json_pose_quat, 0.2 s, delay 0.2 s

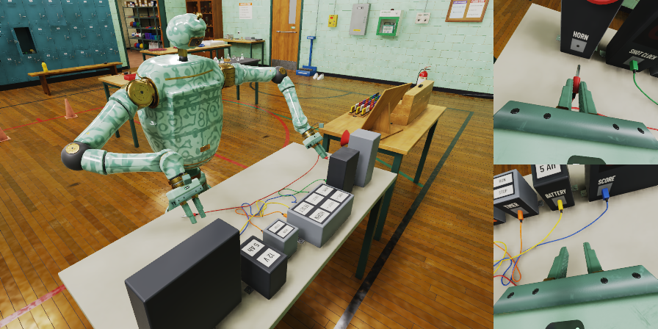R 456 -316 141, 56 0 -83, 0 -100 0, 30. L 515 490 83, 75 -2 -66, -1 -100 2, 13. Base. Camera 1088 -791 754, -58 67 -47, 76 65 -1
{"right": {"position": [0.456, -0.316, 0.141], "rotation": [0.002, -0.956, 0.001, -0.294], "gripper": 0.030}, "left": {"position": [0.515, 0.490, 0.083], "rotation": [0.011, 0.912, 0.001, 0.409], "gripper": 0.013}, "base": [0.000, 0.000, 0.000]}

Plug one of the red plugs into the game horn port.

{"left": {"position": [0.544, 0.479, 0.060], "gripper": 0.000}}
